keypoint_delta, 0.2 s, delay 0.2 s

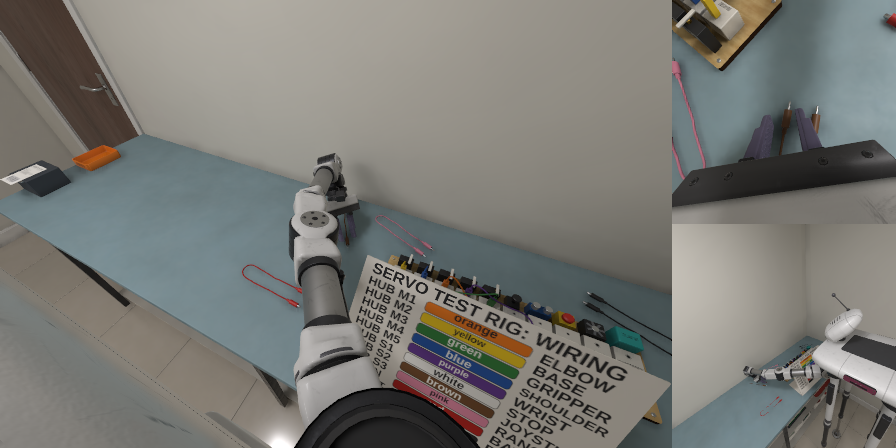R 36 617 561, 25 79 -56, -91 -1 -42, 32. Base. Camera 643, 0 71 71, 100 0 0

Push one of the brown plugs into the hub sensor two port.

R499515499502500500502500500 B500500500
